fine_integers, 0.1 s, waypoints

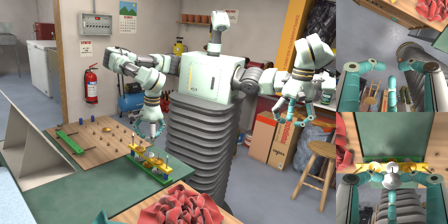R 477 -28 961, 0 0 -100, -69 -72 0, 39, tips 0 -27 133, 23 14 133, -24 14 133. L 324 421 1118, 0 0 -100, 64 -77 0, 31, tips 0 23 132, 20 -12 133, -20 -12 133. Base. Camera 1163 463 1410, -80 -49 -36, -54 84 8
47680,-2800,96058,29149,-11675,-27,3882,0,-2707,13331,2329,1419,13279,-2383,1448,13295,32352,42116,111838,-29512,-10645,-10,3062,0,2323,13241,2026,-1161,13306,-2026,-1159,13306,0,0,0

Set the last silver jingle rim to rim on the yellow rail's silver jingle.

47668,-2821,94063,29148,-11676,-25,2418,0,-2137,13096,1902,930,13058,-1881,1058,12997,32343,42078,111838,-29592,-10630,98,3077,0,2304,13228,2026,-1162,13315,-2027,-1160,13316,2,60,7
